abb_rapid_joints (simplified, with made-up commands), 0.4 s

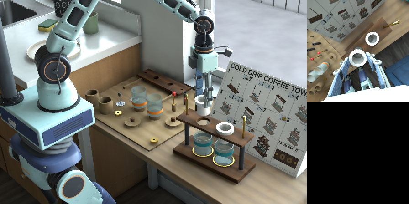R joints 24 30 -23 98 14 55 -29, 407 -332 997, 0 0 -100, -40 -92 0, 61. Torso joints 384. Base. Camera -690 -1292 1881, 57 63 -53, 73 -69 -4
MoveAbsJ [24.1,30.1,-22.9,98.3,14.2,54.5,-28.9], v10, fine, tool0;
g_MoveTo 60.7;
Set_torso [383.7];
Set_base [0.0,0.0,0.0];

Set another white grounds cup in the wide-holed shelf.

MoveAbsJ [24.8,31.6,-22.3,99.1,14.9,52.4,-29.7], v50, fine, tool0;
g_MoveTo 49.8;
